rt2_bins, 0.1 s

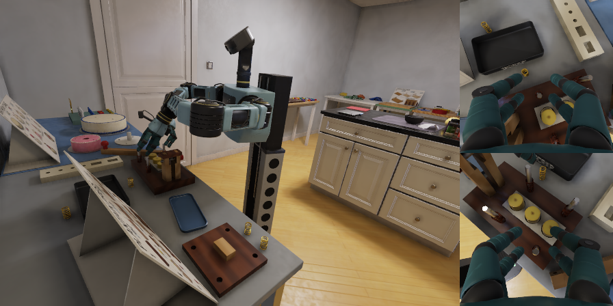R 422 -56 112, 27 50 -82, 88 -48 0, 41, tips 19 -29 131, 19 29 131, -19 29 131, -19 -29 131. L 493 96 150, 57 2 -82, 3 -100 -1, 42, tips 19 29 131, 19 -29 131, -19 -29 131, -19 29 131. Base. Camera 425 983 494, -30 -88 -38, -95 29 7

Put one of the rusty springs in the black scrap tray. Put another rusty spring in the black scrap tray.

0 128 128 123 128 128 128 161 128 128 128 128 128 128 128 128 128 128 128 128 128 128 115 128 128 128 159 128 128 128 128 128 128 128 128 128 128 128 128 128 128 128
